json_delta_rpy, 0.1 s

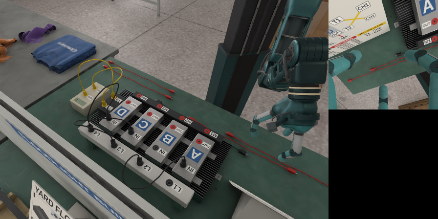R 444 -226 299, 0 0 -100, -98 19 0, 87, tips 0 -52 152, 45 26 153, -45 26 153. Base. Camera 685 -609 769, -65 17 -74, 22 97 3

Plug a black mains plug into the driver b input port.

{"arm": {"grip": 0.60}, "base": {"forward": 0.0, "left": 0.0, "turn_left": -3.7}}
